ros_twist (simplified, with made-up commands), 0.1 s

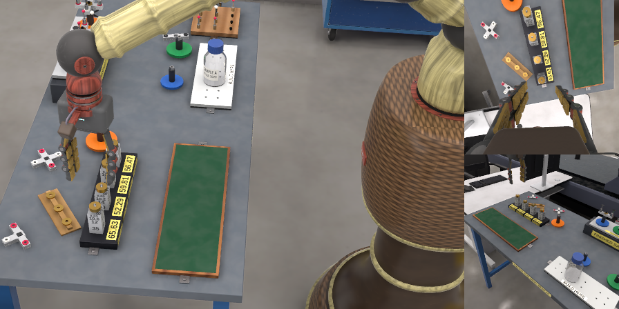R 790 269 188, 1 0 -100, -98 20 -1, 65. Camera 529 1379 1231, -1 -75 -66, -100 -3 4

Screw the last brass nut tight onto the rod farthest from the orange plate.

twist: {linear: {x: 0.000, y: 0.000, z: 0.000}, angular: {x: 0.00, y: 0.00, z: 0.00}}
gripper: {position: 0.065}
